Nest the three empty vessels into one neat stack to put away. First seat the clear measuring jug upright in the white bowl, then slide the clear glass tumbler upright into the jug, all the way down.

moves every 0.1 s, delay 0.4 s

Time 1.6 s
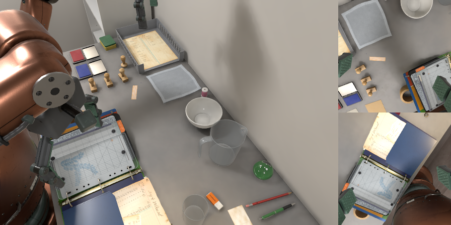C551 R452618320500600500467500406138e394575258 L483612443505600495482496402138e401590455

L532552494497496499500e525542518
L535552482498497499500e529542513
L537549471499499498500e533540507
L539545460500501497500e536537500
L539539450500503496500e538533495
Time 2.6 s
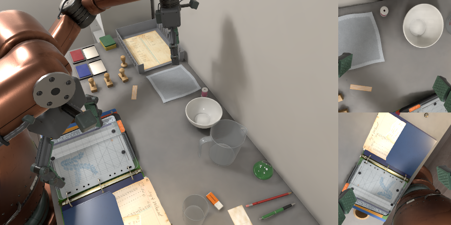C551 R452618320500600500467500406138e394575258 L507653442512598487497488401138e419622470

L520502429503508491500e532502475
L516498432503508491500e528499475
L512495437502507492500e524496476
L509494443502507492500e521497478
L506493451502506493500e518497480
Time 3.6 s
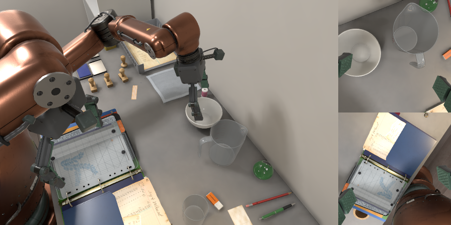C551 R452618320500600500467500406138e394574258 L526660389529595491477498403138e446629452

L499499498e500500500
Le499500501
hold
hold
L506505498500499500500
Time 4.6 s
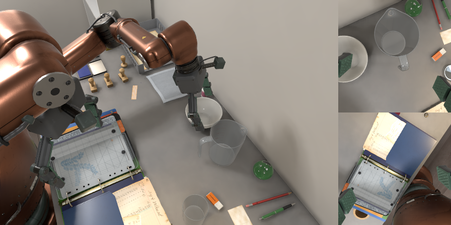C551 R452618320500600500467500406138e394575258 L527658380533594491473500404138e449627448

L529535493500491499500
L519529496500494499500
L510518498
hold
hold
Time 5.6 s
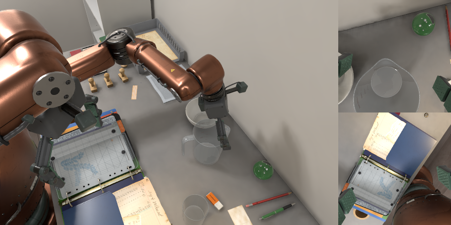C551 R452618320500600500467500406138e394575258 L546678376534594497490500400138e459637437

L499499500
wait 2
L490499500500498503500
L480500501500496506500
L469502502500492510500
L463504503501490512500
L466508503501490512500
L473512502501492510500
L485516502
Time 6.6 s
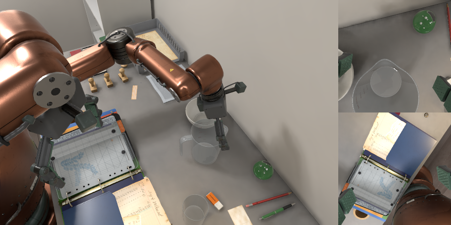C551 R452618320500600500467500406138e394575258 L545678376533594497491500400138e459636437

L494518501e499502502
L499519501
L501517500
L501512500
hold
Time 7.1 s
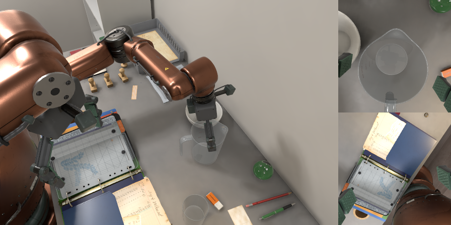C551 R452618320500600500467500406138e394575258 L532681377519598501504500400138e458636439

hold
hold
hold
L499499500500500500473
hold
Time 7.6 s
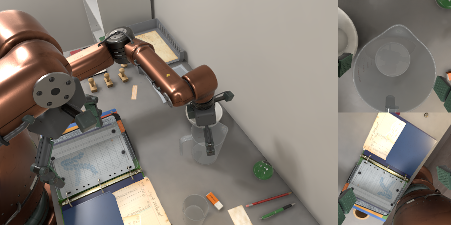C551 R452618320500600500467500406138e394574258 L532688377518598501504500400138e458638439

hold
L500499500
hold
hold
hold
hold
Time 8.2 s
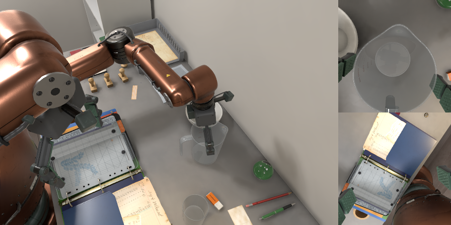C551 R452618320500600500467500406138e394574258 L532688377518598501504500400125e458638439

L500495500
L500487500
L500473500
L499458501
L499451506
L500452514
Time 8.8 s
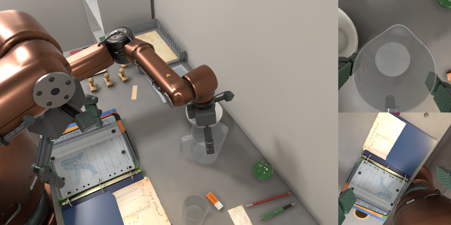C551 R452618320500600500467500406138e394574258 L532687377518598501504500400116e458638439

L501461525
L501472535
L501482546
L502492557e480495526
L502499564e476494530
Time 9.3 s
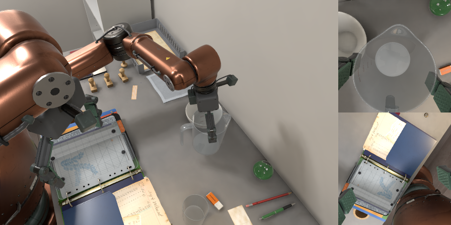C551 R452618320500600500467500406138e394574258 L532671380518598501504500400116e458633438

L503502566
L502502560
L501501548
L500500532
L500500516
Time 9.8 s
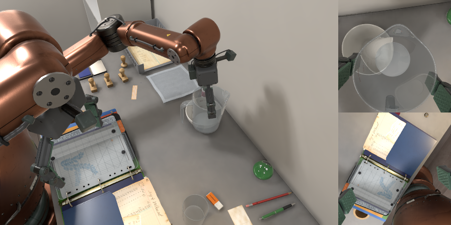C551 R452618320500600500467500406138e394574258 L533666401518598501504500400116e452630446

L500499507
hold
hold
hold
L499507499
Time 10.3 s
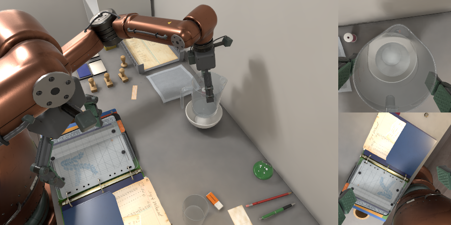C551 R452618320500600500467500406138e394575258 L533667416518598501504500400116e445629453

L499516499
L499527500
L500532500
L500529500
L499523500
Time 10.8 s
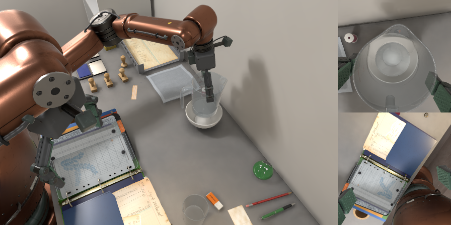C551 R452618320500600500467500406138e394575258 L533668417518598501504500400116e445629454

L499516500
L499512500
hold
hold
L499500500
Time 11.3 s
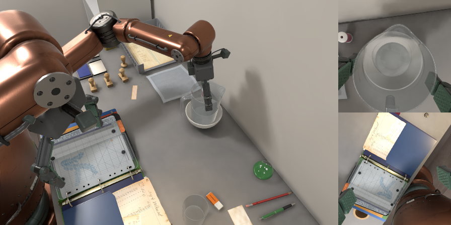C551 R452618320500600500467500406138e394575258 L534680417518598501504500400116e443632456

L499500500
hold
hold
L499501500500500501522
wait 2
L500499500
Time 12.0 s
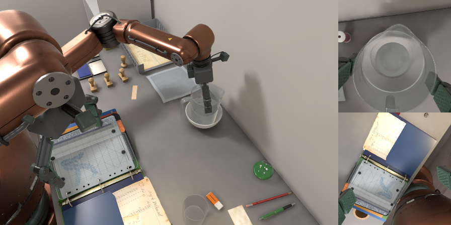C551 R452618320500600500467500406138e394575258 L533682417518598501504500400116e443633457

hold
hold
L499495499
L499487499
L498476499
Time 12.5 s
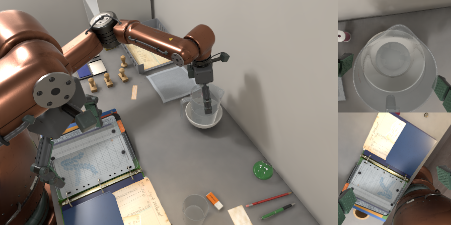C551 R452618320500600500467500406138e394575258 L533682417517599501504500400138e443633456

L497464500
L496460500
L496464500
L497475500500500500500
L498486500
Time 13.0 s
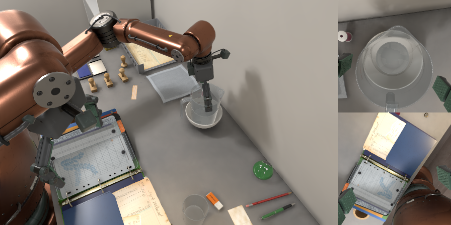C551 R452618320500600500467500406138e394575258 L533678417517599501504500400138e444632456

hold
hold
hold
L497499490500498500460e501498498
L495500479499496500460e504496495
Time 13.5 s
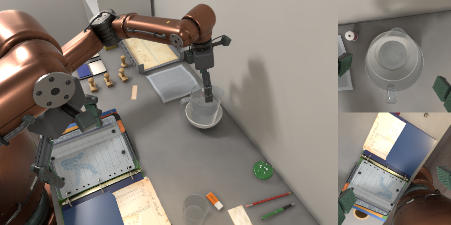C551 R452618320500600500467500406138e394575258 L532667417517599501504500400138e444630454

L491500462499492501460
L487500450498488501460
L485500440498484502460
L484500437497481502460
L484500436497479503460
L484500438496478503460
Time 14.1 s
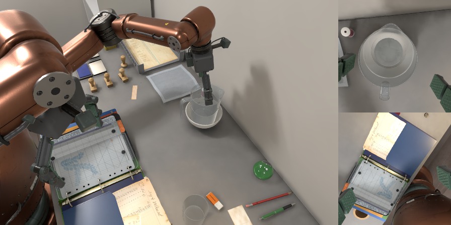C551 R452618320500600500467500406138e394575258 L531666411517599501508499400127e445629453

L484501440496477503460e520497470
L484502441496477503460
L484503442496477503460
L485504442496478503462
L485505441496477503500
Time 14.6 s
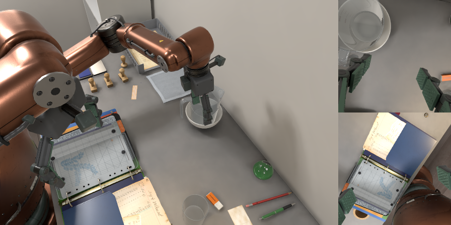C551 R452618320500600500467500406138e394575258 L526667389514599501531497405086e454630443

L485507440496477503500
L484509438496478503500
L484512437496479502500e515503462
L484517437497480502500e514503460
L484522439497482502500
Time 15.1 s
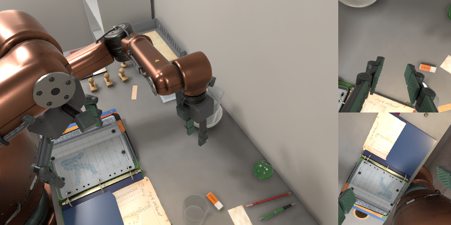C551 R452618320500600500467500406138e394574258 L519668362509600500563494422037e461629430

L486528445498487501500
L488532454498492501500
L491532466
L494527477
L496517487
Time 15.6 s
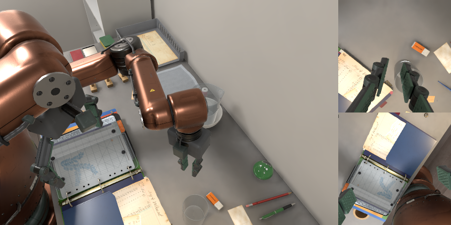C551 R452618320500600500467500406138e394574258 L514673339506600498582494443026e468631414

hold
hold
hold
hold
L500505500
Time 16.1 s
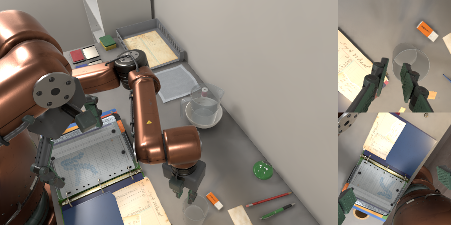C551 R452618320500600500467500406138e394574258 L510686323505600497587494451026e471636405

L499510500
L499515499
L499517499
L499517499
L500515500
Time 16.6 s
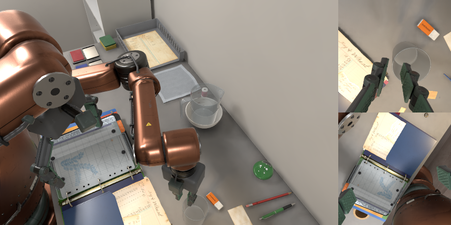C551 R452618320500600500467500406138e394574258 L510687322505600497587494451026e471637405

L500510500
hold
hold
hold
hold
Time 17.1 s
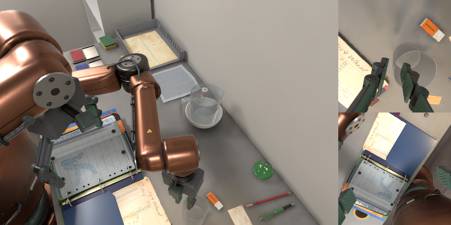C551 R452618320500600500467500406138e394574258 L509693322505600497587494451026e471640406

L499500501500500500474
hold
hold
L500499500
hold
hold
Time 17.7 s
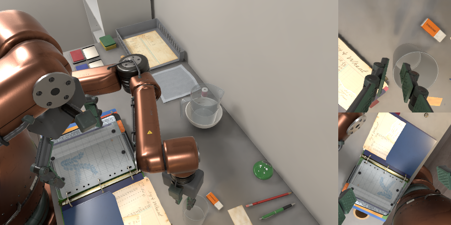C551 R452618320500600500467500406138e394574258 L509694322505600497587494451025e471641406

hold
hold
L500495500
L500487500
L500472500e498484499
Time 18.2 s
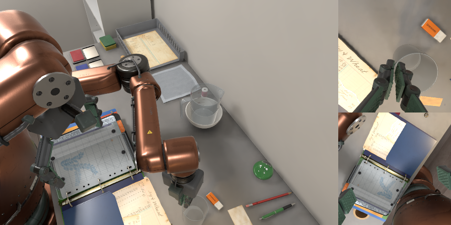C551 R452618320500600500467500406138e394574258 L509694322505600497587494451005e471641406

L499456501e497476497
L500442505
L501436509
L503436517e491465506
L505440525e488461512
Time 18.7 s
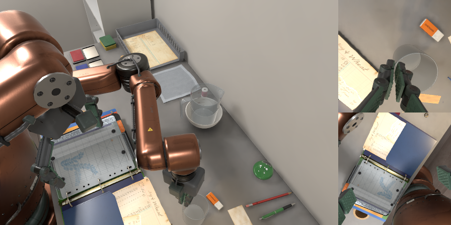C551 R452618320500600500467500406138e394575258 L510690322505600497587494451005e471640405

L506445535e485459519
L507450543e483464525
L509458551500499499500e482473532
L510466557
L511475561e483487537
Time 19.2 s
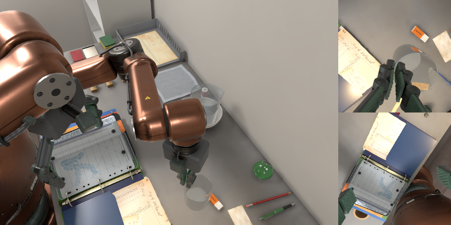C551 R452618320500600500467500406138e394575258 L511666328505600497587494451005e469626406

L512481563e481488538
L511485565e482492537
L511490566e482496537
L513495566
L513498567
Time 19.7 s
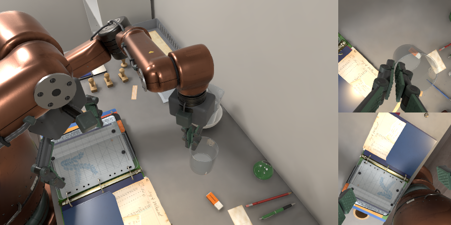C551 R453618320500600500467500406138e394575258 L515651350505600497587494451005e462616418

L512499567
L512499567
L512500567
L513500567
L512500566
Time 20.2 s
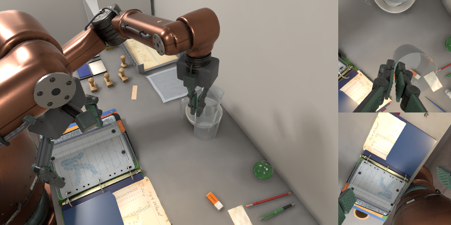C551 R452618320500600500467500406138e394574258 L519648374505600497587494451005e454614433

L511499564e488502517
L510499557e490501513
L508499545e492499509
L505499529
L502499515
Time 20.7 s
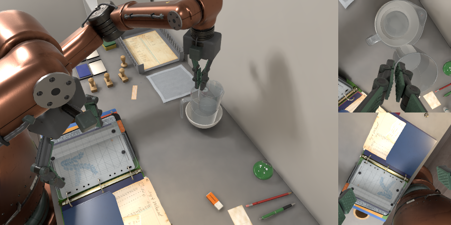C551 R452618320500600500467500406138e394574258 L525648405505600496587494451005e449617444

L500498506
hold
hold
hold
L499508500
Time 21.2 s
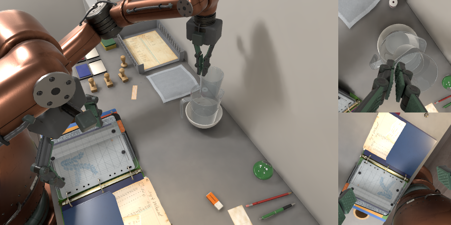C551 R452618320500600500467500406138e394575258 L527649420505600497587494451005e446618448

L499518500501500500500
L498530500502500501500
L498537500
L498541500
L499542500
L500542500
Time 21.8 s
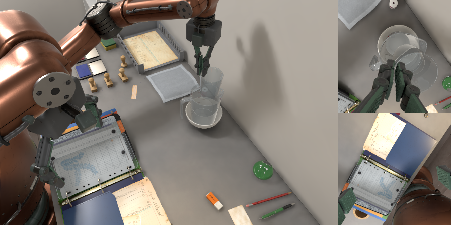C551 R452618320500600500467500406138e394575258 L527651420505600497587494451005e445618449

L500542500
L500541500
L500540499
L500534499
L500527499
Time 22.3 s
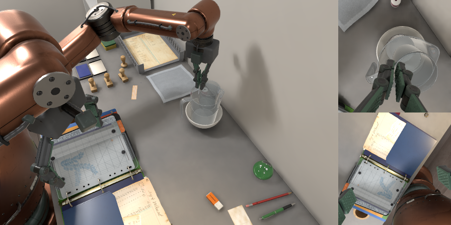C551 R452618320500600500467500406138e394575258 L527668420504600499587496451005e443623453

L499519500
L499514500e499499501
L499508500e499499501
Le500498499
hold
